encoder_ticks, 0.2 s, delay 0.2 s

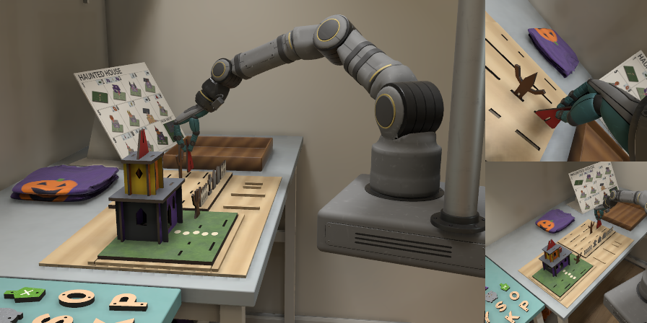R joints 43 57 39 65 -12 36 -36, 638 -148 88, 0 0 -100, 96 29 0, 0, tips 13 32 104, 18 44 106, 3 45 105. Torso joints 519. Base. Camera -150 1154 415, 42 -87 -23, -90 -43 -1
2539,2692,2491,2791,1912,2460,1634,0,13,32,104,18,44,106,3,45,105,519,0,0,2048

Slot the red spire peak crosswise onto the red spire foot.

2538,2641,2501,2760,1925,2534,1649,0,13,38,102,17,41,104,3,42,104,519,0,0,2048
